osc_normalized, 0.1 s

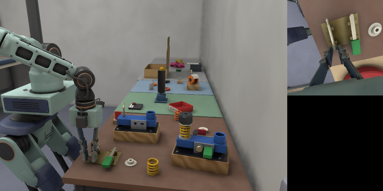R 293 -217 37, 0 0 -100, 100 1 0, 20. Base. Camera 603 -909 483, -16 94 -29, 99 16 -1

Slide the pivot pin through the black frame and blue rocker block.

[0.000, 0.000, 0.056, 0.000, 0.000, 0.000, 0.86, 0.000, 0.000, 0.000]
